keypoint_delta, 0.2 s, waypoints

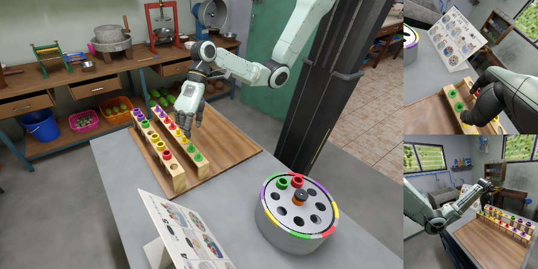R -32 461 567, 1 100 0, -46 1 -89, 31, tips 20 22 149, 19 91 150, 8 52 89, -13 48 79. Camera 648, 0 65 76, 100 0 0

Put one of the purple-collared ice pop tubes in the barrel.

R457500530506500501495500497t500500500i500500500m500500499r500500500
